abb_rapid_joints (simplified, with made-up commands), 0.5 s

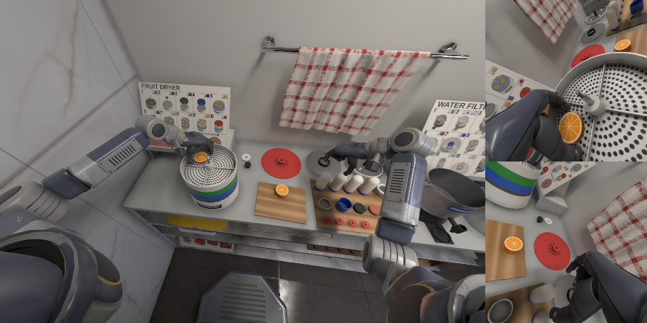R joints 42 42 -23 83 48 -95 -51, 541 -319 994, 6 -4 -100, 72 70 2, 47, tips 15 4 124, 15 89 126, 6 43 74, -10 40 66, -22 39 59. L joints 58 72 -86 88 81 -56 -21, 551 218 987, 6 3 -100, -70 72 -2, 69, tips 15 -5 125, 24 -88 125, 6 -88 125, -10 -41 63, -22 -40 56. Torso joints 643. Base. Head 5 50. Camera 111 7 1499, 64 6 -77, 9 -100 0
T_ROB_R: MoveAbsJ [42.1,42.3,-23.0,82.5,48.1,-95.5,-50.6], v10, fine, tool0;
T_ROB_R: g_MoveTo 46.5;
T_ROB_R: Set_thumb [15.5,4.4,124.2];
T_ROB_R: Set_index [14.5,88.6,125.6];
T_ROB_R: Set_middle [6.3,43.3,74.3];
T_ROB_R: Set_ring [-10.2,40.0,66.1];
T_ROB_R: Set_little [-21.8,38.9,59.3];
T_ROB_L: MoveAbsJ [58.1,72.1,-85.7,88.1,80.8,-56.1,-20.8], v10, fine, tool0;
T_ROB_L: g_MoveTo 68.7;
T_ROB_L: Set_thumb [15.1,-4.8,124.6];
T_ROB_L: Set_index [23.8,-88.5,125.5];
T_ROB_L: Set_middle [6.1,-88.4,124.8];
T_ROB_L: Set_ring [-10.1,-40.8,63.2];
T_ROB_L: Set_little [-21.6,-39.7,56.5];
Set_torso [642.7];
Set_base [0.0,0.0,0.0];
Set_head [5.0,50.0];

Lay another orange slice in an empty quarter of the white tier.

T_ROB_R: MoveAbsJ [42.1,42.2,-23.0,82.4,48.1,-95.3,-50.7], v10, fine, tool0;
T_ROB_R: g_MoveTo 46.6;
T_ROB_R: Set_index [14.6,89.0,125.6];
T_ROB_R: Set_middle [6.3,43.3,74.4];
T_ROB_R: Set_ring [-10.3,39.9,66.1];
T_ROB_R: Set_little [-21.5,38.9,59.3];
T_ROB_L: MoveAbsJ [52.8,78.5,-81.2,89.5,82.3,-60.4,-12.9], v150, fine, tool0;
T_ROB_L: g_MoveTo 68.9;
T_ROB_L: Set_thumb [15.1,-4.6,124.5];
T_ROB_L: Set_index [23.7,-88.3,125.4];
T_ROB_L: Set_middle [6.1,-88.2,124.8];
T_ROB_L: Set_ring [-10.0,-39.7,65.7];
T_ROB_L: Set_little [-21.4,-39.3,59.5];
Set_torso [643.8];
Set_head [5.2,49.9];
